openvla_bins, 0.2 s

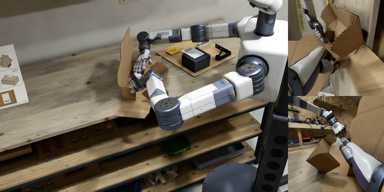R 41 -127 1937, 38 92 1, -44 19 -88, 29, tips 56 104 74, 27 143 97, 4 153 102, -18 145 97, -40 122 85. L -62 -24 1779, -66 53 53, -15 60 -79, 0, tips 15 -42 124, 16 -54 125, 7 -45 63, -10 -43 55, -22 -41 51. Base. Camera 1121, -3 -79 -61

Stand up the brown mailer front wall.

128 128 128 128 128 128 79 128 128 128 128 128 128 128 128 128 128 128 128 128 127 129 128 128 128 128 128 128 1 128 132 130 127 124 130 128 128 128 128 128 128 128 128 128 128 128 128
